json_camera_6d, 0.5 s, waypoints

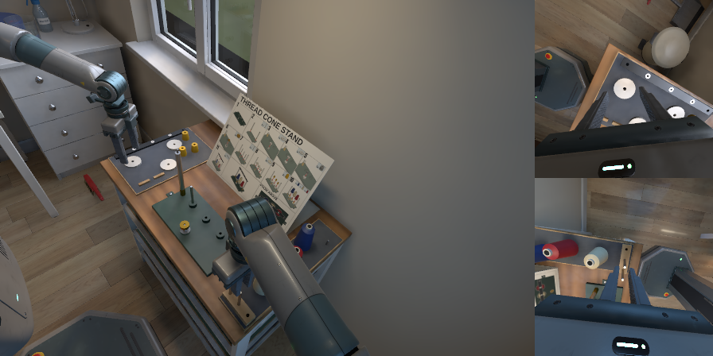R -60 248 669, -13 68 72, -72 44 -54, 22. L -487 -89 1025, -13 68 72, 17 -70 69, 71. Base. Camera 798, 13 -68 -72
{"right": {"position": [-0.060, 0.248, 0.669], "rotation": [0.680, 0.592, -0.432, -0.722, 0.436, -0.537], "gripper": 0.022}, "left": {"position": [-0.487, -0.089, 1.025], "rotation": [-0.978, -0.207, 0.024, 0.165, -0.701, 0.694], "gripper": 0.071}, "base": [0.000, 0.000, 0.000]}

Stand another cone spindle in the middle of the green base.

{"right": {"position": [-0.066, 0.279, 0.699], "rotation": [0.680, 0.589, -0.437, -0.722, 0.435, -0.538], "gripper": 0.022}, "left": {"position": [-0.487, -0.090, 1.026], "rotation": [-0.978, -0.207, 0.024, 0.165, -0.700, 0.694], "gripper": 0.071}, "base": [0.000, 0.000, -0.001]}
